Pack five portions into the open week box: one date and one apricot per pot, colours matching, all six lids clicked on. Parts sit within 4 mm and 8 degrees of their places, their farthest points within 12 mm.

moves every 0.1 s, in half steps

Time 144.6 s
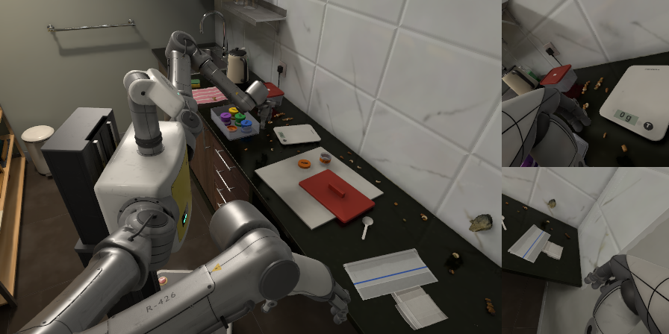C538 R527634325500600500600500501104t509490633i525612635m506613635r489613631e434600273 L525686573504600504476505403062t512488634i526410636m507410636r489457571e436602566

L580498412
L579498414499500502500
L579498414
L579500414497500501500
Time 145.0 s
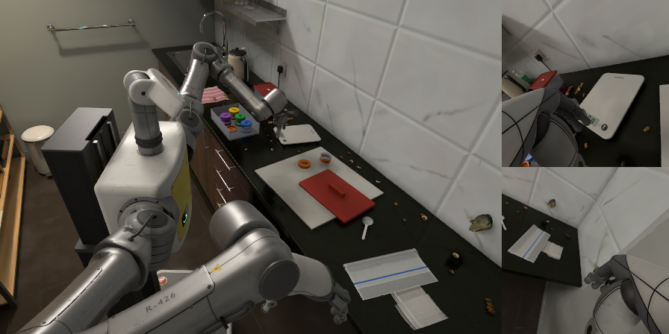C538 R527634324500600500600500501104t509490633i525612635m506613635r489613631e434600273 L542685555502600504475504403062t512488634i526410636m507410636r489457571e458613570

L579500414e619544487
L577498413
L577506413499500502500
L574520416499500502500
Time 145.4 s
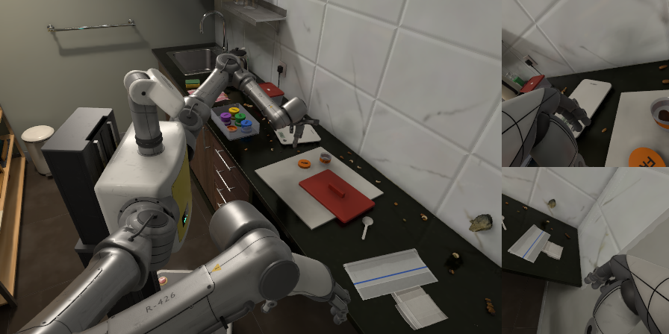C538 R527634324500600500600500501104t509490633i525612635m506613635r489613631e434600273 L558686538501600502476503403062t512488634i526410636m507410636r489457571e482622566

L558534436
L532546464
L510536488
L499518497
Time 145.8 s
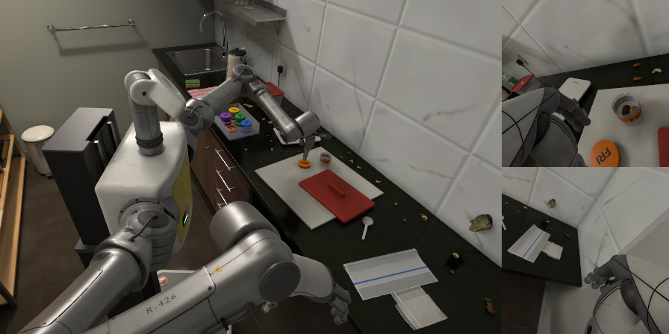C538 R528634324500600500600500501104t509490633i525612635m506613635r489613631e433600273 L567694529500600503475502403062t512488634i526410636m507410636r489457571e495630561

hold
L497498501
hold
hold
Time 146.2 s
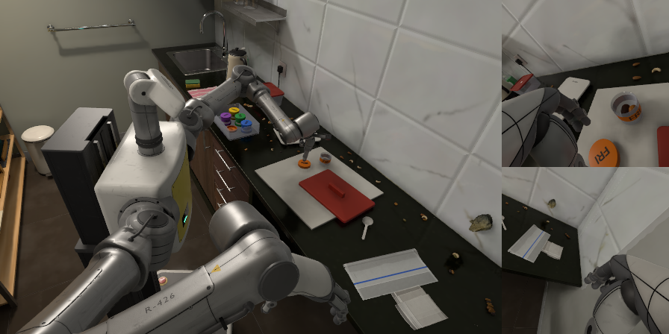C538 R527634324500600500600500501104t509490633i525612635m506613635r489613631e433600273 L567695529501600502475503403062t512488634i526410636m507410636r489457571e495630561

hold
L497498503
hold
hold
hold
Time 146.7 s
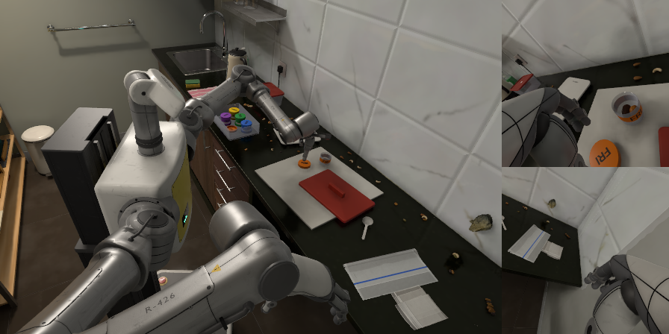C538 R527634324500600500600500501104t509490633i525612635m506613635r489613631e433600273 L567694529501600502475503403062t512488634i526410636m507410636r489457571e494630562

L499520497
L499540497e510516495
L498552499
L499548502500500500500
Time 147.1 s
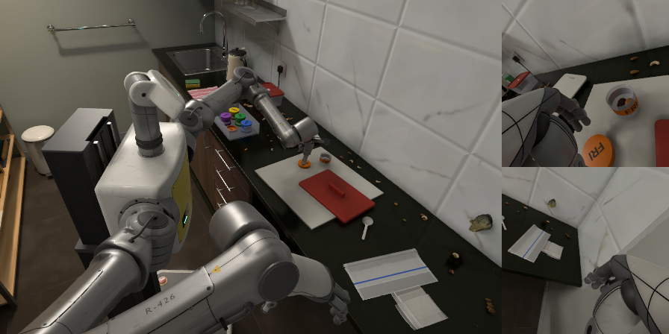C538 R527634324500600500600500501104t509490633i525612635m506613635r489613631e434601273 L567701529501600502475503403062t512488634i526410636m507410636r489457571e496632561

L498538499
L498524499t500498500i500501500m500502500
L498512499t501495500i500504500m500505500
L497506501m500505500
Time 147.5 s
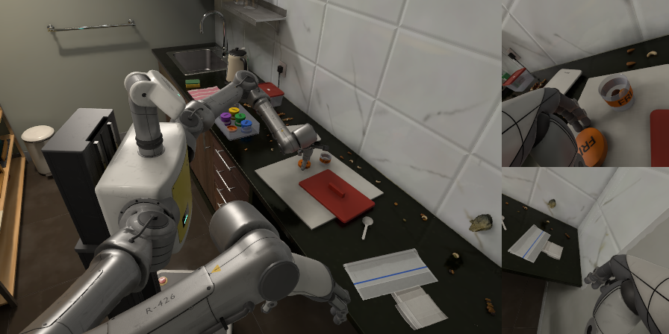C538 R527634324500600500600500501104t509490633i525612635m506613635r489613631e434601273 L567707529500600502475502403060t512487634i526411636m507412636r489457571e496635561

Li500505500m500505500
L499502502500500500500t501495500i500505500
Lm500502500
Li500505500m500505500
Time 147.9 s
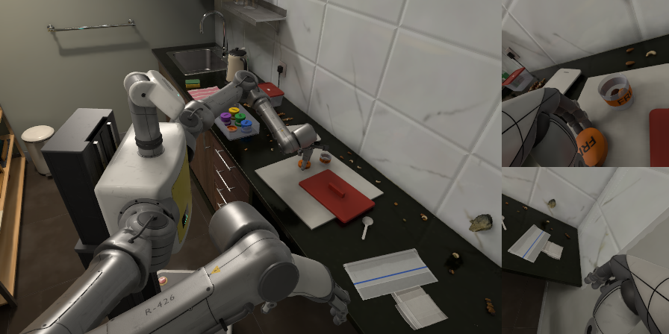C538 R527634324500600500600500501104t509490633i525612635m506613635r489613631e434601273 L567707529500600502475502403053t513486634i526418636m507417636r489457571e496635561

Lt500497500i499502500m500502500
Lt500492499i499503499m500503499r500499498
Lt501487499i499504499m500505498r500500497
L497502501t501487498r500500497
Lt501486499i500505500m500506499r500500497
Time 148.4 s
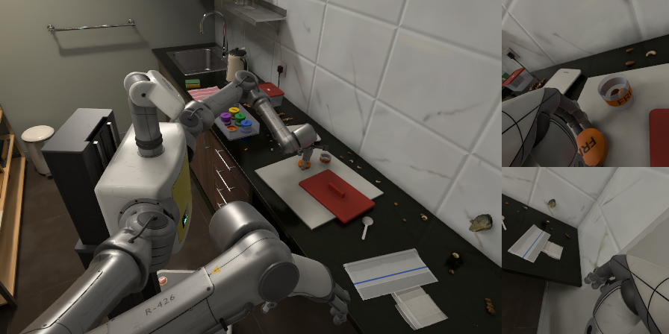C538 R527634324500600500600500501104t509490633i525612635m506613635r489613631e434601273 L567707529500600502475502403050t513485634i525419635m507418635r489457568e496635561

Lt501486499r500500497
Lt501487499i500505499r500500497
Lt501487499r500499497
L499488504500500500500t501487499r500499497
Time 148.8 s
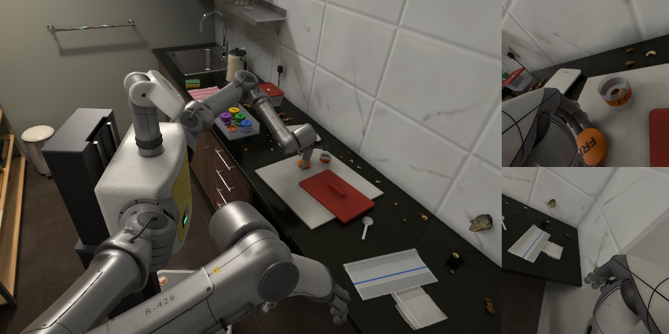C538 R527634324500600500600500501104t509490633i525612635m506613635r489613631e434601273 L567707529500600502475502403050t513485634i526420635m507418635r489456565e496635561

L501460504496500501500t501487499r500499497
L515430507489500503500t500487498r500499497
L536412511482500505500t500487498
L565424520479500506500t500487498r500499499e514466490
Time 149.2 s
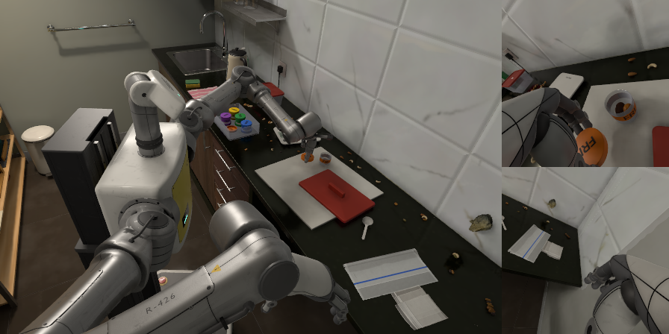C538 R527634324500600500600500501104t509490633i525612635m506613635r489613631e434601273 L570696530499600494475494403050t513484634i526419635m507418636r489455561e495630561

L590454526477500506500t500487498r500499499e534484479
L595486525480500504500t500487498
L575508521487500502500t500488498
L546512514494500500500t500488499
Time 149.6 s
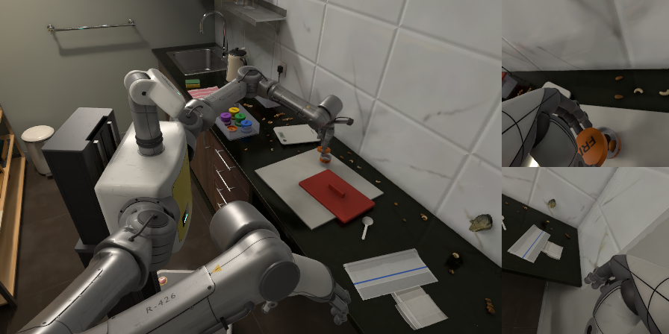C538 R528634324500600500600500501104t509490633i525612635m506613635r489613631e433600273 L588691534494598480476479405050t513484634i526419635m507418636r489454560e502629557

L519506506t500488499
Lt500488499
Lt500487498
Lt500487498
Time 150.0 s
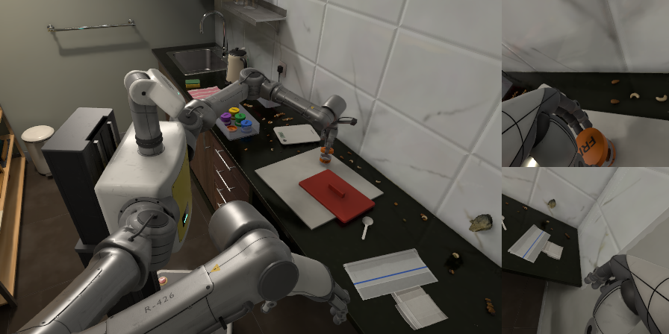C538 R527634324500600500600500501104t509490633i525612635m506613635r489613631e433600273 L590692535495598479476479405050t513484634i526419635m507418636r489454560e504630556

Lt500487498
Lt500488499
L498500499t500488499
Lt500488499
Lt500487498
Lt500487498
Lt500487498
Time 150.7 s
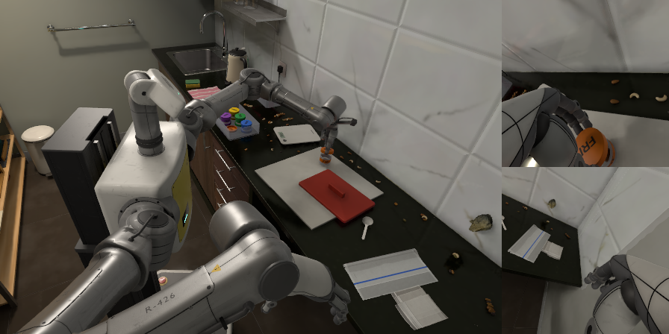C538 R527634324500600500600500501104t509490633i525612635m506613635r489613631e433600273 L590692535495598480476479405050t513484634i526419635m507418636r489454560e504630556

Lt500488499
L498506499503502503500t500488499
L500514500505502504500t500488499
L500516500t500487499
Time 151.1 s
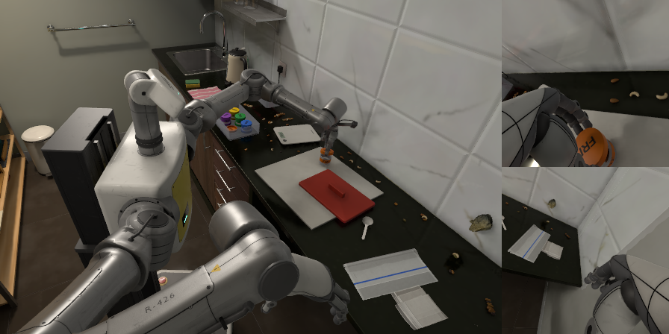C538 R527634324500600500600500501104t509490633i525612635m506613635r489613631e433600273 L591693535493598481475480405050t513484634i526419635m507418636r489454560e505631555

L498514499502500501500t500487499
L495510496t500487498
L495506494502500501500t500487498
L496502492507500498500t500488498
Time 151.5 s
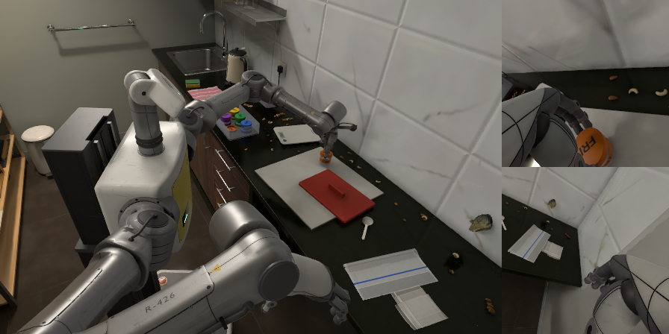C538 R527634324500600500600500501104t509490633i525612635m506613635r489613631e433600273 L590696534493598483475481405050t513484634i526419635m507418636r489454560e505632555

L496500492514500496500t500488499m500507498
L496502492518500495500t500488499
L496502492520500496500t500487499
L496504492518500495500t500487499
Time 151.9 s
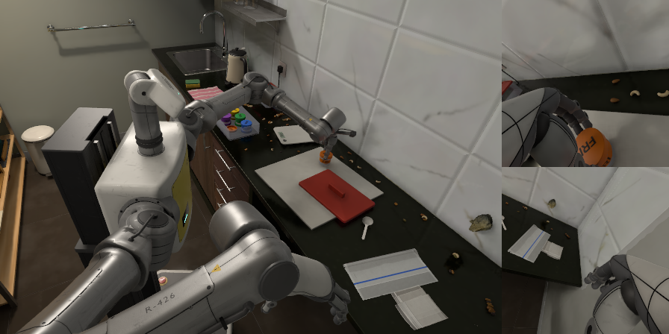C538 R527634324500600500600500501104t509490633i525612635m506613635r489613631e433600273 L590697533496600496475495403050t513485634i526419635m507418635r489454560e507633554

L496506492516500495500t500487499
L497504497512500495500t500487498
L498502499t500487498
Lt500487498
